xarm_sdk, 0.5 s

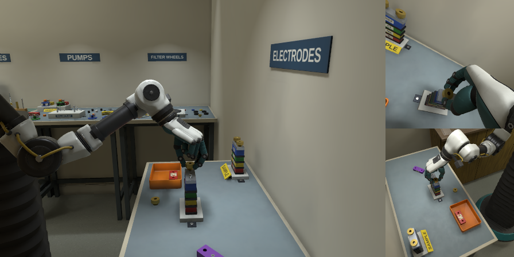R 540 -371 140, 1 1 -100, 77 -63 0, 18, tips 16 31 124, 24 63 125, 7 64 125, -10 42 56, -22 41 51. Base. Camera 196 -998 432, 48 84 -26, 87 -49 0
arm.set_servo_cartesian([539.7, -371.1, 139.8, -180.0, -0.7, 50.8])
arm.set_gripper_position(160)
arm.move_thumb(15.6, 30.6, 124.1)
arm.move_index(23.7, 62.9, 125.2)
arm.move_middle(6.6, 64.4, 125.4)
arm.move_ring(-9.6, 41.8, 56.4)
arm.move_little(-21.7, 40.9, 51.2)
base.move(0.0, 0.0, 0.0)

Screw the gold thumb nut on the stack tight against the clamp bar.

arm.set_servo_cartesian([539.2, -372.6, 139.8, -180.1, -0.3, -8.3])
arm.set_gripper_position(26)
arm.move_thumb(16.0, 44.3, 120.2)
arm.move_index(22.1, 54.7, 122.7)
arm.move_middle(6.2, 57.5, 122.5)
arm.move_ring(-10.6, 42.7, 55.7)
arm.move_little(-21.6, 41.9, 50.5)
base.move(-0.1, -0.1, 0.0)
